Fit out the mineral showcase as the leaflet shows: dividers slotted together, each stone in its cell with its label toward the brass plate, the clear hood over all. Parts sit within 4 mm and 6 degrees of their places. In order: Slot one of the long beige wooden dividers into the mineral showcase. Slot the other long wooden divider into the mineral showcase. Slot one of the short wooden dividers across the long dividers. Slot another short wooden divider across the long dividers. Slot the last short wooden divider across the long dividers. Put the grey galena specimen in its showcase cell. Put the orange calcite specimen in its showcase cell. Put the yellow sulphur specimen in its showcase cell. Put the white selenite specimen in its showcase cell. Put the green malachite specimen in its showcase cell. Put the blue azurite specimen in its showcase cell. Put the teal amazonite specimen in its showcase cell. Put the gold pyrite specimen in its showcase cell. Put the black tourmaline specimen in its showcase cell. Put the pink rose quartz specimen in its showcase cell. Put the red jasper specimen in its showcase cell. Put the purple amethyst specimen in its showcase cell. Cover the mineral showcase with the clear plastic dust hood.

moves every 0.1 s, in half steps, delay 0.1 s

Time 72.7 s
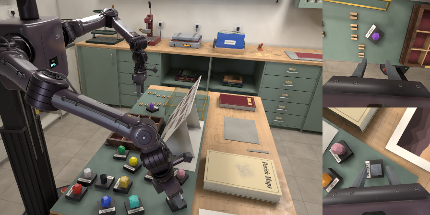C526 R516655396534593515540500408051e423562402 L472638571500600500477500403050e424539620

R496498503500500500460
hold
hold
R496496503498500499460 L497498501
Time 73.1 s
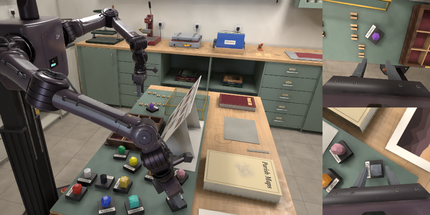C526 R517655396534593515539500408040e423562402 L472638571500600500477500403050e424539620

hold
hold
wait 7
R496496500
hold
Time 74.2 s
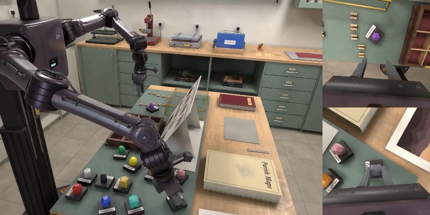C526 R517655397535593514539500408027e423562402 L472638571500600500477500403050e424539620

hold
hold
R495476502
R493454505500496500500
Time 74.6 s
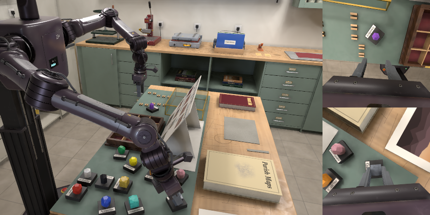C526 R516655396534593514540500408027e423561402 L472638571500600500477500403050e424539620

R474436522500488500500e482456474
R453430545500480500500
R431448565502474501500
R418474583502472501500
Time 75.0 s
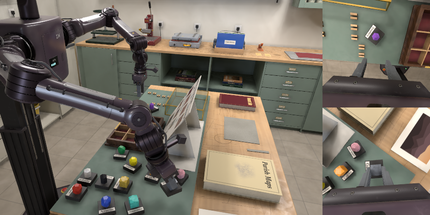C526 R510641403533593518549499413027e416552394 L472638571500600500477500403050e424538620

R418490592500474500500
R426494599500474500500
R434494605502472501500e488492493 Le504500497
R443492610502472501500
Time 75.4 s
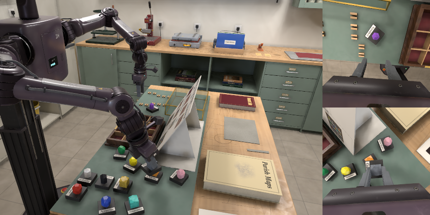C526 R493639424529593524566499425027e405550386 L472638571500600500477500403050e424538619

R452492613500474500500
R462494616499474502500
R476492619500472500500
R487492620500472500500e559494541
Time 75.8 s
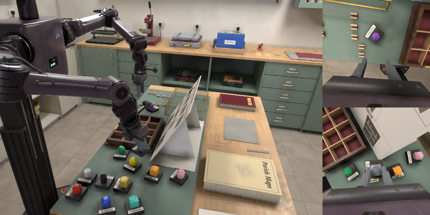C526 R483638449523593530580499441027e407549388 L472638571500600500477500403050e424538619

R497490619500474500500e568492555
R506490619502474501500e570494563
R512494616502474501500e572498578
R518496610501476498500e565500581
